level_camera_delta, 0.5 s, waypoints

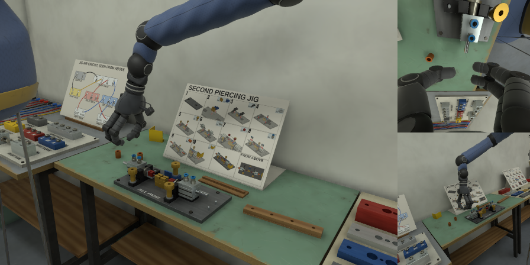R -243 406 1029, -26 97 5, -54 -9 -84, 31, tips 0 -28 158, 15 26 160, -15 26 160. Base. Camera 521, 1 34 94, 100 -2 0

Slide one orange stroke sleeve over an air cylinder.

R449510602507478554499t500500500i500500500m500500500 B500500500
